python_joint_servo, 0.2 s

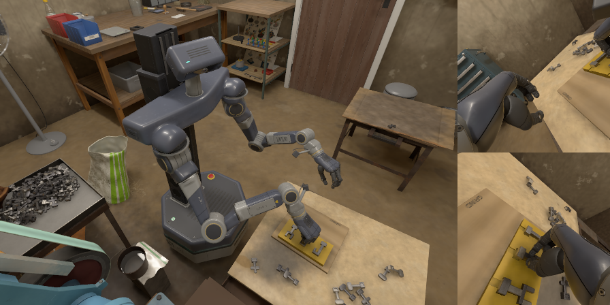R joints 12 47 -58 78 10 -82 53, 588 -59 493, -1 -1 -100, 99 -15 -1, 0, tips 15 37 124, 16 56 126, 6 44 66, -10 41 58, -20 38 54. L joints 42 30 -42 99 38 -59 -15, 593 186 583, 39 -16 -91, -84 35 -42, 27, tips 15 -26 124, 23 -67 125, 6 -68 125, -10 -41 66, -21 -39 60. Torso joints 205. Base. Camera 601 -646 1424, -40 62 -67, 85 53 -2
right.servo_j([0.218, 0.824, -1.009, 1.368, 0.174, -1.438, 0.926])
right.gripper.move(0.000)
right.move_thumb(0.015, 0.037, 0.124)
right.move_index(0.016, 0.056, 0.126)
right.move_middle(0.006, 0.044, 0.066)
right.move_ring(-0.010, 0.041, 0.058)
right.move_little(-0.020, 0.038, 0.054)
left.servo_j([0.740, 0.528, -0.739, 1.721, 0.664, -1.038, -0.260])
left.gripper.move(0.027)
left.move_thumb(0.015, -0.026, 0.124)
left.move_index(0.023, -0.067, 0.125)
left.move_middle(0.006, -0.068, 0.125)
left.move_ring(-0.010, -0.041, 0.066)
left.move_little(-0.021, -0.039, 0.060)
torso.move(0.205)
base.move(0.000, 0.000, 0.000)

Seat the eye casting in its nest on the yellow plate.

right.servo_j([0.222, 0.822, -1.019, 1.365, 0.174, -1.429, 0.931])
right.move_thumb(0.017, 0.054, 0.117)
right.move_index(0.019, 0.039, 0.119)
right.move_middle(0.006, 0.044, 0.067)
right.move_ring(-0.010, 0.040, 0.058)
left.servo_j([0.741, 0.527, -0.739, 1.720, 0.664, -1.036, -0.262])
left.move_index(0.024, -0.067, 0.125)
